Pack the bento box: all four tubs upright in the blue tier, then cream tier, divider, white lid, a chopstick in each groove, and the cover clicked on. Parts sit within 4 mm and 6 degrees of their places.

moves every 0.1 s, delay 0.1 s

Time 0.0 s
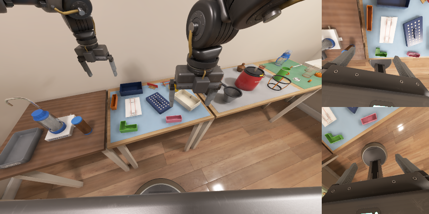C549 R526566313500600500600500504110e581469286 L432572367500600500600500503110e410496308

hold
B501500504
B504500513
B508500526
R498500501 L498501501 B512500539
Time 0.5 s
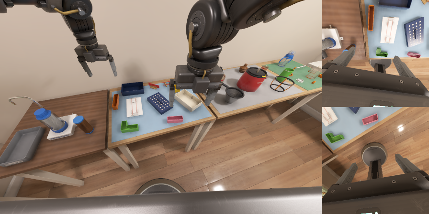C549 R526566313500600500600500504110e581469287 L432572367500600500600500503110e409496308

L497501501 B516501550
L497501500 B519501559
B521501565
R499500500 B523501571
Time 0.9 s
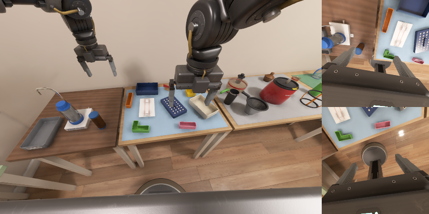C549 R526566313500600500600500504110e581469286 L431572367500600500600500503110e410496307

B524502576
L499500500 B524502577
B524502575
B523502570
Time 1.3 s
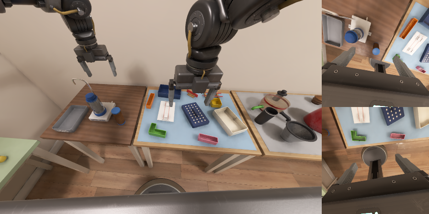C549 R525566313500600500600500504110e583469283 L431572366500600500600500503110e412496308

B521501564
B518501556
B515501549
L501499499 B512501538
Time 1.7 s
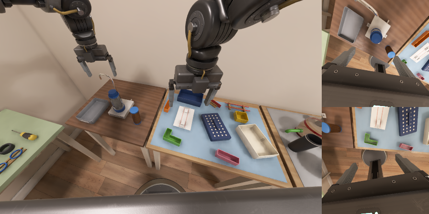C549 R525566313500600500600500504110e581469286 L431572366500600500600500503110e409496307

B508501525
R502500499 L502499500 B504500512
L504499500 B501500510
L503499499 B500500522
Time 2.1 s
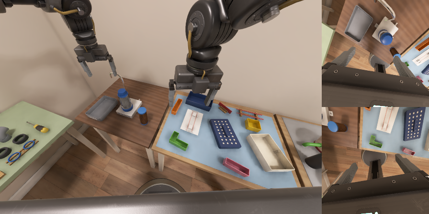C549 R526566313500600500600500504110e581469286 L432572367500600500600500503110e410496307

R500499499 B499500541
L495500499 B500500552
B500500551
R498500500 B500500540
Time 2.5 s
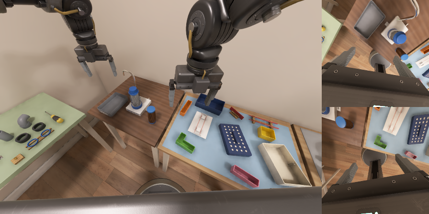C549 R526566313500600500600500504110e582469286 L432572367500600500600500503110e410496307

B500500521
L505499500
R504500500 L505500501
L502500501
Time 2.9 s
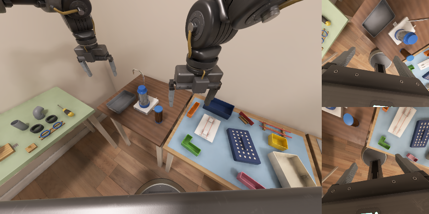C549 R526566313500600500600500504110e581469286 L432572367500600500600500503110e409496308

hold
hold
hold
hold
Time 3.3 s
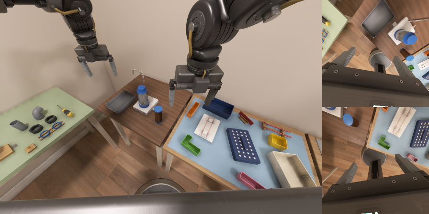C549 R526566313500600500600500504110e581469286 L432572367500600500600500503110e410496308

hold
hold
hold
hold
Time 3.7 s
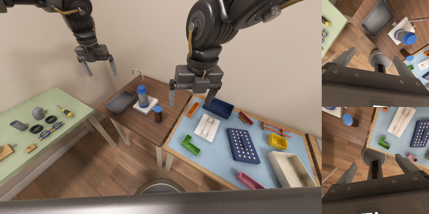C549 R526566313500600500600500504110e581469286 L432572367500600500600500503110e410496308

hold
Re499497504 Le498498501
R500501500e498494507 L500501500e496496502
Re497492509 Le495494503
Re497491510 Le494494504
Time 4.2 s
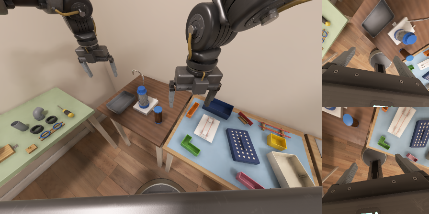C549 R526568313500600500600500504110e580470288 L432574367500600500600500503110e409497308

Re496489511 Le494493504
Re495488512 Le494491504
Re495488513 Le494491505
Re494488514 Le494491505
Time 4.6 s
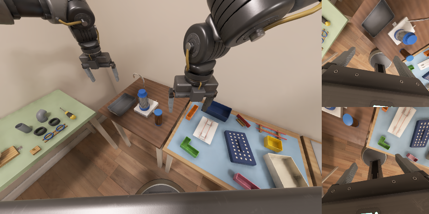C549 R526576313500600500600500504110e579472293 L432582367500600500600500503110e406501310

Re494488514 Le494491505
Re494489514 Le495490505
Re494489514 Le495491505
Re493489514 Le496491505
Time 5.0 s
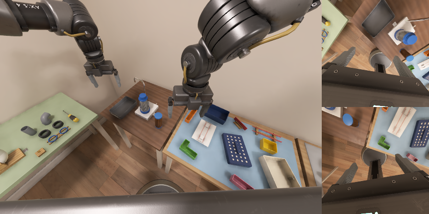C549 R526585313500600500600500504110e576477299 L432591367500600500600500503110e405506312

Re493490513 Le496491505
Re494492512 Le497492504
Re495493510 L500499500e498493503
R500499500e496494508 Le498494503
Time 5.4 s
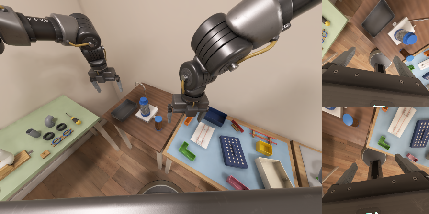C549 R526593313500600500600500504110e573481304 L432599367500600500600500503110e403511314

Re497496506
hold
hold
hold
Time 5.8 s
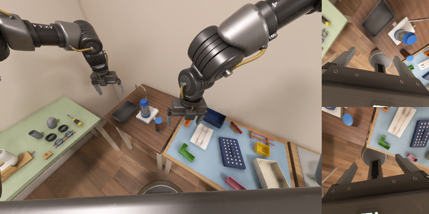C549 R526596313500600500600500504110e572484306 L432602367500600500600500503110e403513315

hold
R504506500500502500460
R510514501500506500460
R523523503500515500460e520523520
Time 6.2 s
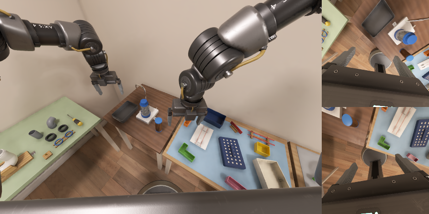C549 R528598313500600500600500500106e573485308 L432602367500600500600500503110e403513315

R536528504500523500460e538535525
R546533503500529500460e551545524
R550536501500532500460e556551519
R551538498500533500460e558555512
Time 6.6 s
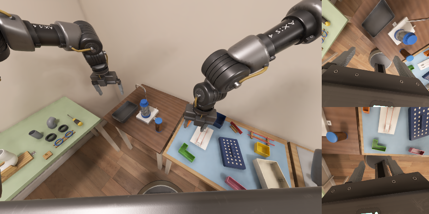C549 R544612314500600499592500462049e592503317 L432602367500600500600500503110e403513315

R551540494500533500467e558556504
R550541490501533499500e556555497
R549541486501533499500e555557489
R547541482500533500500e554556480
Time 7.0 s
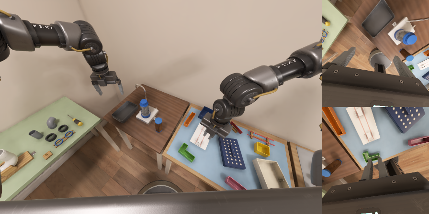C549 R565629310500600500564500423016e617527316 L432602367500600500600500503110e403513315

R546541478500533500500e555554471
R544539474500533499500e547548467
R542537469500533499500e546546459
R538534465501533499500e542540454
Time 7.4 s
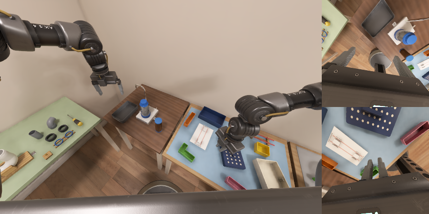C549 R584646300500600499522499402016e637548302 L432602367500600500600500503110e403513315

R535531462501533500500e538535446
R532526460500533500500e534525445
R529523458500533500500e530520442
R525518456500532500500e525513441
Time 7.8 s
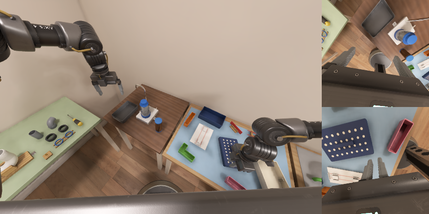C549 R597658284500600500474500403016e652560279 L432602367500600500600500503110e403513315

R522514456500532500500
R517510461500528500500
R513508468500522500500
R508505479500514500500
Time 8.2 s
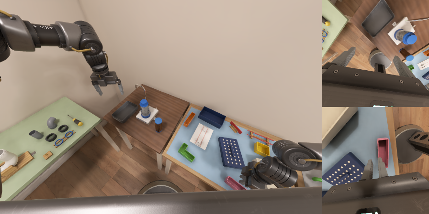C549 R605663268500600500438500421016e659561259 L432602367500600500600500503110e403513315

R504503489500508500500
R501502496
hold
hold
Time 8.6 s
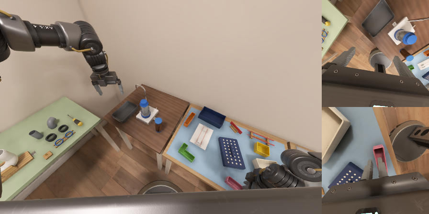C549 R606664264500600500433500426016e660560255 L432603367500600500600500503110e403513315

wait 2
R499505501
R498511501501500500500
R499515500
R500514500
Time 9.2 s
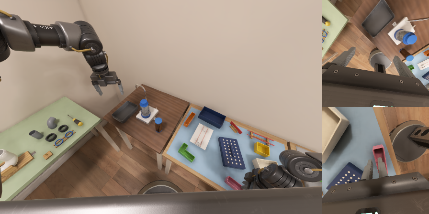C549 R606667264500600500433500426016e659562257 L432602367500600500600500503110e403513315

R500512500
R500508500
R500504500
hold
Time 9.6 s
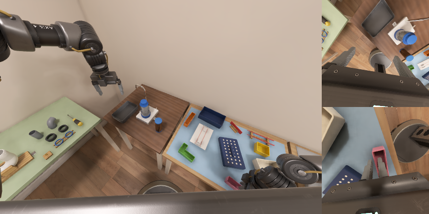C549 R606671265500600501433500426016e658564258 L432602367500600500600500503110e403513315

hold
R500499500500500500485
hold
R500500500
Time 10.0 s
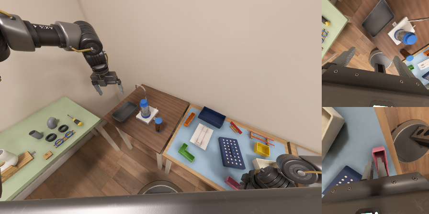C549 R606671265500600500433500426002e659564258 L432602367500600500600500503110e403513315

hold
R500499500
R500495500
R500489501
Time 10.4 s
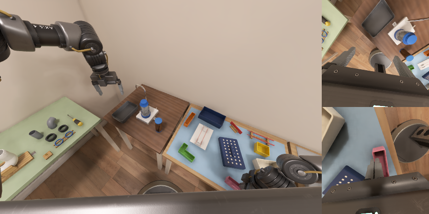C549 R606671265500600500433500426001e659563258 L432602367500600500600500503110e403513315

R499485506
R498482516
R497482532500499500500
R496483546
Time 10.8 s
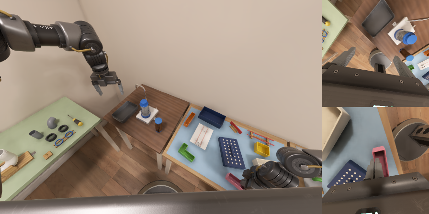C549 R605664272499600501433500426001e658561260 L432602367500600500600500503110e403513315

R495486555500498499500
R494488558
R494490557
R495492557500499500500
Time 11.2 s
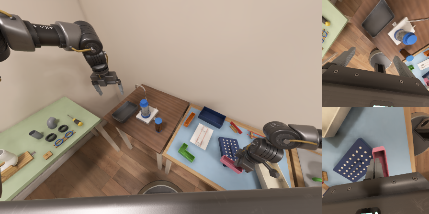C549 R603658294500600501434501425001e654560275 L432603367500600500600500503110e403513315

R495494557500498500500
R495496556
R494497557500499500500e480495535
R494498557500498500500
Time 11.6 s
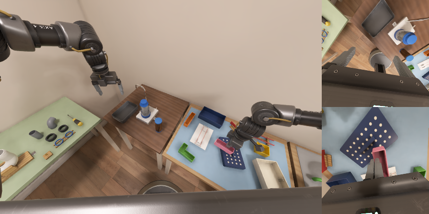C549 R601656318500600500436500423001e646559289 L432602367500600500600500503110e403513315

R495498558
R495498557
R495499557501499500500
R495501556501498500500
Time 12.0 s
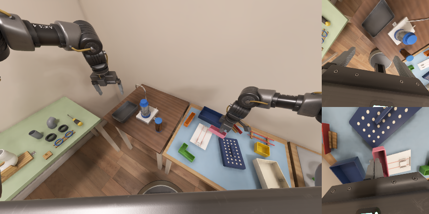C549 R599656342500600500437500422001e636558303 L432602367500600500600500503110e403513315

R494501557
R494502556500499499500
R495502552500499499500
R496502546501498499500
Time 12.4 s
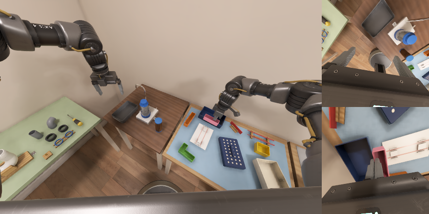C549 R596656365500600499439499421001e620560316 L432602367500600500600500503110e403513315

R498502532
R500503518
R501503507
R501502502
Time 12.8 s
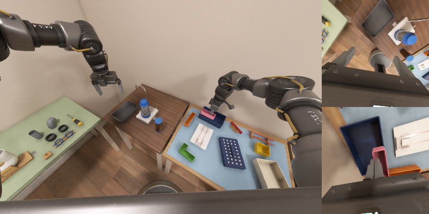C549 R596657374500600500440500420001e611561322 L432602367500600500600500503110e403513315

R500501500
hold
hold
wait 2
R500501499500500501500
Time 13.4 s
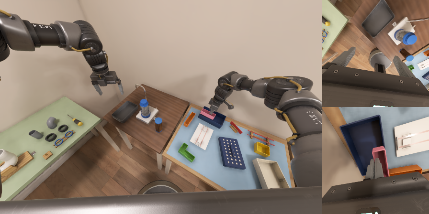C549 R596658374501600500440501420001e611562322 L432602367500600500600500503110e403513315

R500504499499500502500
R500510499
R500515500
R500518500
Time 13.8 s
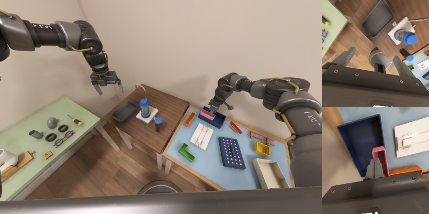C549 R596662374499600499440499420001e610564322 L432602367500600500600500503110e403513315

R500519500
R500517500
R500514499
R500509500
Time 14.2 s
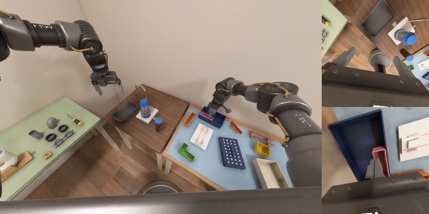C549 R596669374499600499440499420001e607569322 L432602367500600500600500503110e403513315

R501505499
hold
R500500500
hold
hold
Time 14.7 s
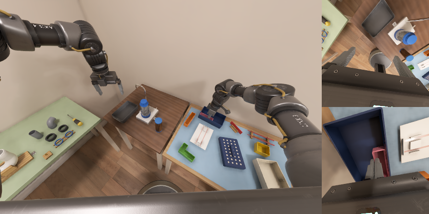C549 R596670374499600499440499420001e607570322 L432602367500600500600500503110e403513315

R500500500500500500513
hold
hold
hold
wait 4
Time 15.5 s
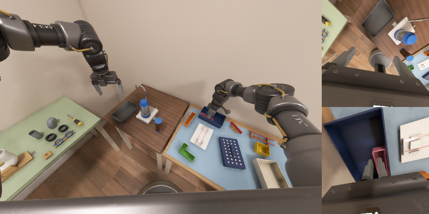C549 R596670374499600499440499420014e607570322 L432602367500600500600500503110e403513315

R500499500
R500493500
R500484499
R498473497
R493467492
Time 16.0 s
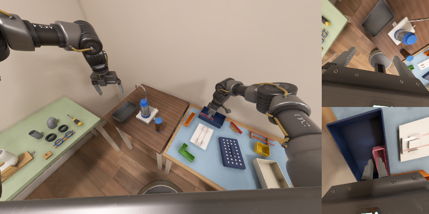C549 R596666374499600499440499420014e610566322 L432602367500600500600500503110e403513315

R485475482500501500500
R478490471e518490491
R472500464500501500500
R469502460500501500500
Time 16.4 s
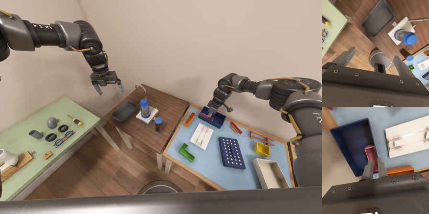C549 R589658365499600500439499421014e617561318 L432602367500600500600500503110e403513315

R467503458500501500500
R467503458
R468504459499501500500
R468504458
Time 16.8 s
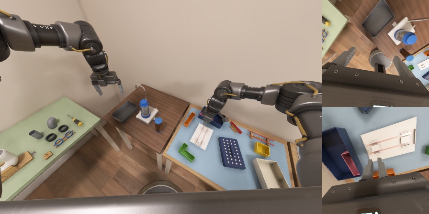C549 R576659348500600501438500421014e620563316 L432602367500600500600500503110e403513315

R468505458500501500500
R467505458500501500500
R467505459
R467505459499501500500e476505513
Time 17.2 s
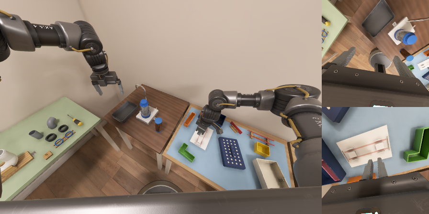C549 R562661331500600501437500422014e615568318 L432602367500600500600500503110e403513315

R468505459499502500500e468499517
R469504460
R473504465500501500500e468506513
R478504472e467502512
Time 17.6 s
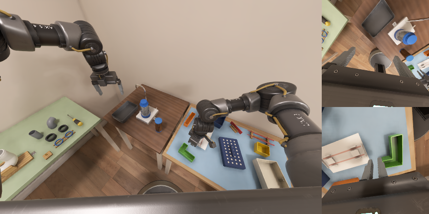C549 R549663314500600500436500424014e602569325 L432602367500600500600500503110e403513315

R486503482e477498509
R492502490
hold
R500501499
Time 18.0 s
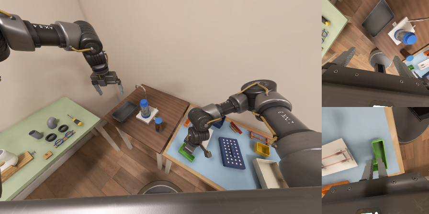C549 R544664308500600501435500424014e595569327 L432602367500600500600500503110e403513315

hold
hold
hold
R500505500
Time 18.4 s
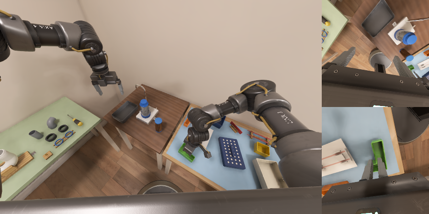C549 R544664308500600500435500424014e595570327 L432602367500600500600500503110e403513315

R501510499499500500500
R501514499
R501514500
R500511500
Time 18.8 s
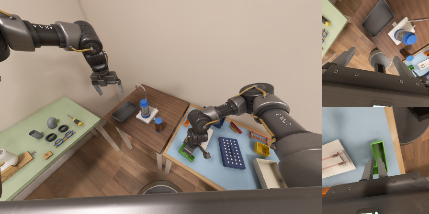C549 R544669308500600499435499424014e596574326 L432602367500600500600500503110e403513315

R500507500
R500503500
hold
hold
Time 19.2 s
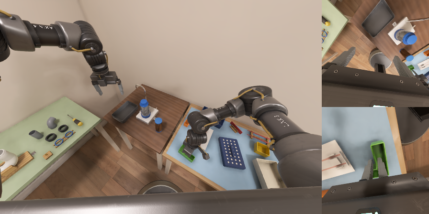C549 R544671308500600499435500424014e596575325 L432602367500600500600500503110e403513315

R500500500500500500486
hold
hold
hold
hold
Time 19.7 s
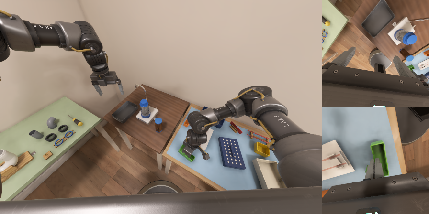C549 R544671308500600499435500424001e596575325 L432602367500600500600500503110e403513315

R500496500
R500492500
R502488503
R506486509
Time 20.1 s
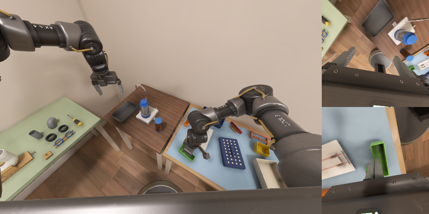C549 R544668308500600499435500424001e596573326 L432602367500600500600500503110e403513315

R515486521
R523486532500499500500
R530486541
R532487545500499500500
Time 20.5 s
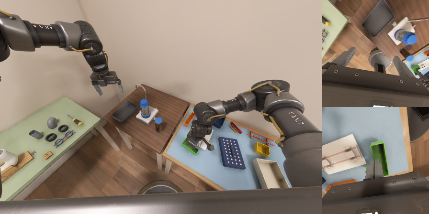C549 R553663320500600499436500423001e606565323 L432602367500600500600500503110e403513315

R533488547
R533489548500499500500e519482492
R534490548e514483494
R533491546501499500500
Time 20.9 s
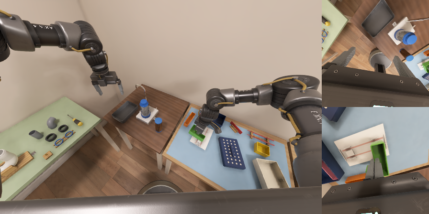C549 R567658340500600499437499422001e615558320 L432602367500600500600500503110e403513315

R533493546501499500500
R533494547
R533496547500499499500
R533498547
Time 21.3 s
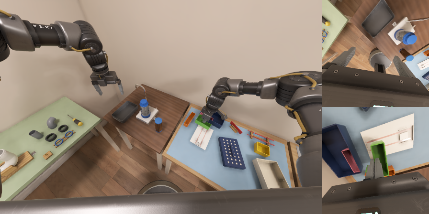C549 R580656359500600499438499422001e615555320 L432602367500600500600500503110e403513315

R533499547501499500500
R532501545501499500500
R528503539
R522504532
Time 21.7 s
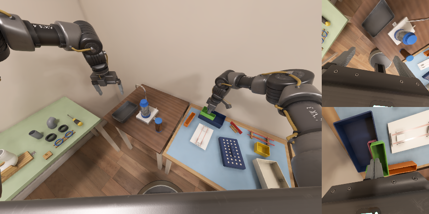C549 R594656378500600499439499421001e606558325 L432602367500600500600500503110e403513315

R514504521501499499500
R508503511
R503503504
R501503501500500500500
